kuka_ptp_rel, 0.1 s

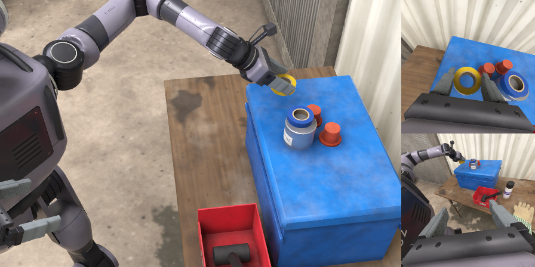R joints 59 34 -26 136 -88 77 11, 315 -44 1178, 17 87 -46, 98 -20 -1, 94. L joints 70 100 -70 109 -131 64 67, 417 635 1050, 53 55 -64, 73 -69 2, 60. Torso joints 386. Camera 887 -297 1960, -42 53 -73, 79 62 -1

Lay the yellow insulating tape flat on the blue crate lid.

L: PTP_REL {A1 -1.27, A2 -0.17, A3 -1.74, A4 0.01, A5 -2.29, A6 -1.54, A7 2.73}
L: GRIP(50.2)
